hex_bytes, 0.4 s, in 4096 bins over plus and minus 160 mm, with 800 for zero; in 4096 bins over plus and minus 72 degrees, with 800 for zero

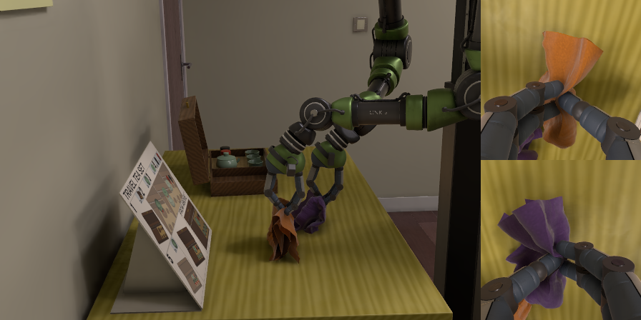R 205 541 1506, -11 99 0, 99 11 0, 0, tips 0 -8 145, 12 4 146, -12 5 147. L 88 501 1333, -3 100 0, -100 -3 0, 0, tips 0 6 145, 12 -6 146, -12 -6 146. Base. Camera 619, -1 27 96, 100 3 0

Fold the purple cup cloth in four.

7F7A598D689C7FD800FEF8008008008008008008008008007FC56A9D76ED805807FFF800800800800800800800800800800800800
